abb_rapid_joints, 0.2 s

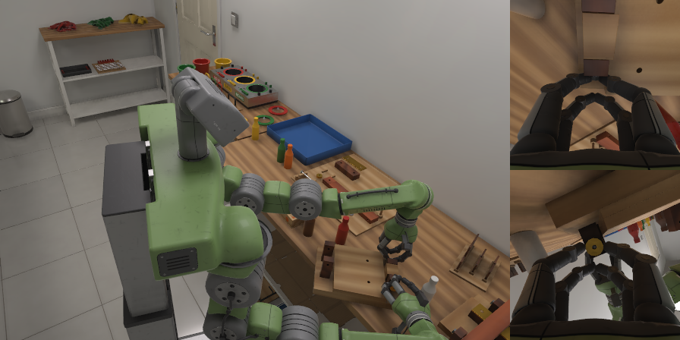R joints 25 -7 74 32 113 -119 -109, 582 -169 80, 34 88 -32, -82 44 36, 25, tips 18 -21 146, 18 20 146, -18 8 144, -18 -8 144. L joints -25 55 27 28 55 -141 52, 634 -57 69, -1 0 -100, -88 47 1, 6, tips 18 11 144, 18 -11 145, -18 -4 146, -18 5 145. Torso joints 608. Base. Camera -41 -665 961, 25 76 -59, 96 -29 4
T_ROB_R: MoveAbsJ [24.9,-6.7,74.5,31.9,112.7,-119.4,-109.1], vmax, fine, tool0;
T_ROB_R: g_MoveTo 25.4;
T_ROB_R: Set_thumb [18.1,-21.0,146.3];
T_ROB_R: Set_index [18.4,20.5,146.3];
T_ROB_R: Set_middle [-18.4,8.0,143.8];
T_ROB_R: Set_ring [-18.4,-8.4,143.6];
T_ROB_L: MoveAbsJ [-24.7,54.6,26.8,27.5,55.0,-141.2,51.8], vmax, fine, tool0;
T_ROB_L: g_MoveTo 6.2;
T_ROB_L: Set_thumb [18.5,11.3,144.4];
T_ROB_L: Set_index [18.4,-10.9,144.7];
T_ROB_L: Set_middle [-18.4,-3.9,145.9];
T_ROB_L: Set_ring [-18.4,4.6,145.5];
Set_torso [607.9];
Set_base [0.0,0.0,0.0];

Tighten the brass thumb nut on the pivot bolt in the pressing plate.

T_ROB_R: MoveAbsJ [24.6,-16.4,74.9,46.5,106.0,-111.4,-128.9], vmax, fine, tool0;
T_ROB_R: g_MoveTo 20.3;
T_ROB_R: Set_thumb [18.1,-17.4,146.5];
T_ROB_R: Set_index [18.4,17.5,146.3];
T_ROB_R: Set_middle [-18.4,15.8,146.8];
T_ROB_R: Set_ring [-18.4,-15.2,146.6];
T_ROB_L: MoveAbsJ [-24.7,54.9,26.5,27.5,54.8,-141.0,51.7], vmax, fine, tool0;
T_ROB_L: g_MoveTo 0.0;
T_ROB_L: Set_thumb [17.9,-26.0,117.3];
T_ROB_L: Set_index [17.4,40.9,90.8];
T_ROB_L: Set_middle [-18.4,48.1,88.0];
T_ROB_L: Set_ring [-18.4,-47.4,89.6];
Set_base [0.0,0.1,0.0];
